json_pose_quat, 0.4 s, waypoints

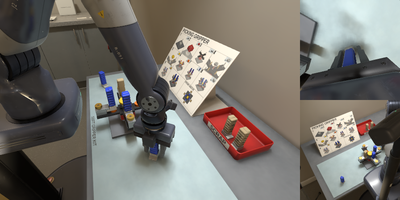R 388 -194 32, 0 0 -100, 75 -67 0, 44. Base. Camera 293 -478 466, 23 76 -61, 95 -31 -3
{"arm": {"position": [0.388, -0.194, 0.032], "rotation": [0.000, -0.912, -0.409, -0.002], "gripper": 0.044}, "base": [0.000, 0.000, 0.000]}

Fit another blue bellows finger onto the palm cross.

{"arm": {"gripper": 0.020}}
